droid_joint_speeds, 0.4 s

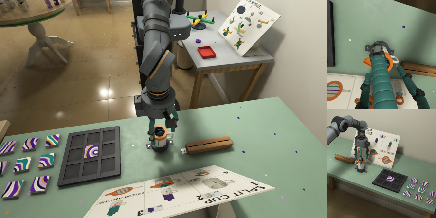R joints 5 4 57 62 -20 71 96, 693 -90 912, 1 0 -100, -82 57 0, 88. Torso joints 786. Camera 1018 -137 1427, -63 12 -76, 19 98 0

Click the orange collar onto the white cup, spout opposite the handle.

[-0.09, 0.12, -0.63, 0.77, 0.18, -0.55, 0.14, 0.31, 0.000]
